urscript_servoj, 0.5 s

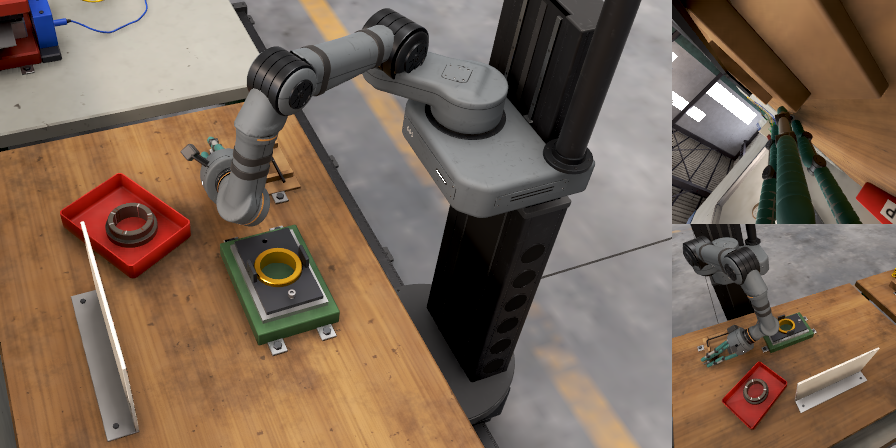R joints 44 -67 71 96 -83 87 -127, 491 -231 22, -7 -91 -40, 3 40 -92, 24. Torso joints 781. Base. Camera 820 1041 1209, -30 -61 -73, -92 38 6
servoj([0.7625, -1.1737, 1.2415, 1.6724, -1.4501, 1.5162, -2.2212])
rq_move(208)
set_torso([0.781])
set_base([0.000, 0.000, 0.0000])

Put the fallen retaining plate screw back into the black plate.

servoj([0.7695, -1.1813, 1.2316, 1.6889, -1.4511, 1.5035, -2.2185])
rq_move(214)
